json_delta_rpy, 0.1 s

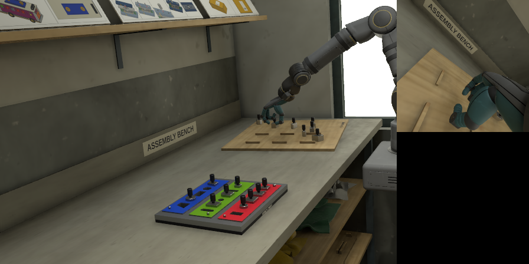R 536 -31 70, 4 0 -100, 99 -17 4, 13, tips 15 21 91, 14 57 92, 5 37 62. Base. Camera -131 1539 433, 52 -83 -21, -85 -51 -10

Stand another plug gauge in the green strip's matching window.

{"arm": {"position": {"x": -7.4, "y": -26.2, "z": -0.3}}}
